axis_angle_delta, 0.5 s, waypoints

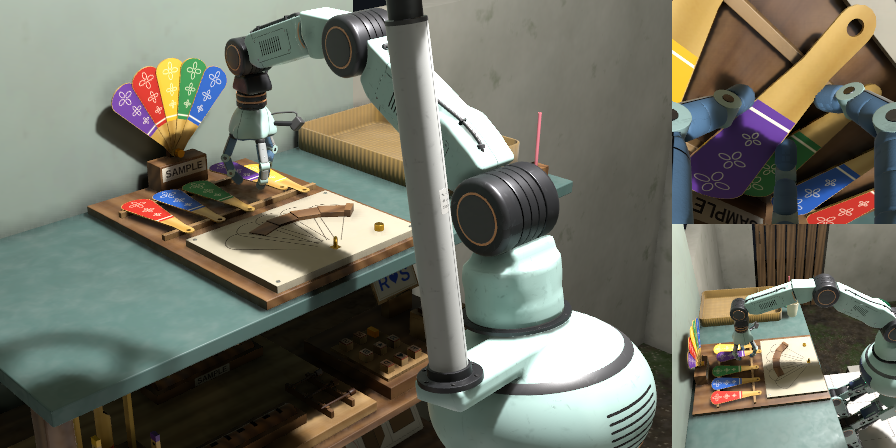R 625 -60 74, 1 0 -100, -21 98 0, 48, tips 0 -32 147, 27 17 147, -26 17 147. Base. Camera -823 1080 773, 67 -63 -40, -69 -73 -1

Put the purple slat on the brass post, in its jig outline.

position: -10.3 4.5 0.3; rotation: 0.01 0.01 1.00 14.5; gripper: 3.2; thumb: 0.0 0.5 -0.1; index: -0.1 -0.3 0.0; middle: 0.1 -0.4 -0.1
base: 0.0 0.0 0.0
